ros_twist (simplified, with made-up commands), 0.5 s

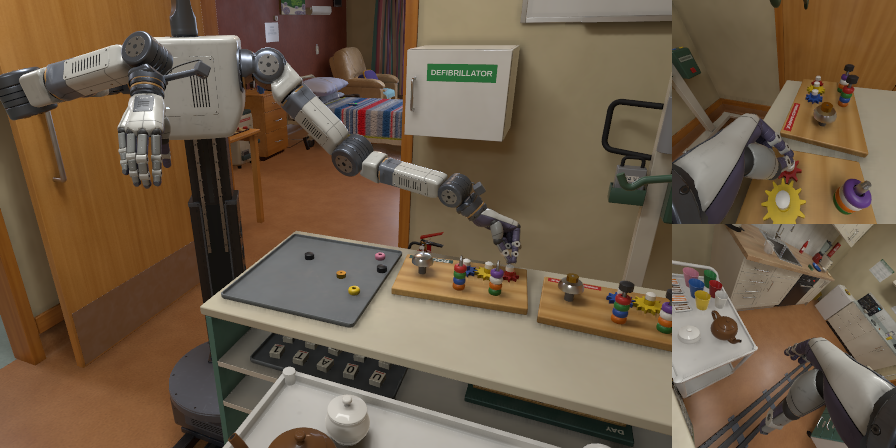R 625 21 388, 0 0 -100, 100 0 0, 96, tips 15 -12 123, 21 106 124, 4 106 125, -13 107 122, -28 104 102. L 489 804 76, 56 6 -82, 6 -100 -4, 0, tips 15 -42 124, 20 -50 126, 6 -43 69, -10 -40 62, -21 -40 56. Base. Camera 1531 250 640, -92 10 -39, 12 99 -2

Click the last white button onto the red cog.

right_twist: {linear: {x: 0.000, y: 0.000, z: 0.000}, angular: {x: 0.00, y: 0.00, z: 0.00}}
right_gripper: {position: 0.096}
right_thumb: {thumb_x: 0.000, thumb_y: 0.000, thumb_z: 0.000}
right_index: {index_x: 0.000, index_y: 0.000, index_z: 0.000}
right_middle: {middle_x: 0.000, middle_y: 0.000, middle_z: 0.000}
right_ring: {ring_x: 0.000, ring_y: 0.000, ring_z: 0.000}
right_little: {little_x: 0.000, little_y: 0.000, little_z: 0.000}
left_twist: {linear: {x: 0.001, y: -0.001, z: -0.006}, angular: {x: 0.00, y: 0.00, z: 0.00}}
left_gripper: {position: 0.015}
left_thumb: {thumb_x: -0.002, thumb_y: 0.046, thumb_z: 0.008}
left_index: {index_x: -0.005, index_y: -0.048, index_z: 0.006}
left_middle: {middle_x: 0.000, middle_y: 0.000, middle_z: 0.008}
left_ring: {ring_x: 0.000, ring_y: 0.000, ring_z: 0.006}
left_little: {little_x: -0.002, little_y: 0.000, little_z: 0.005}
cmd_vel: {linear: {x: 0.000, y: 0.000}, angular: {z: 0.000}}
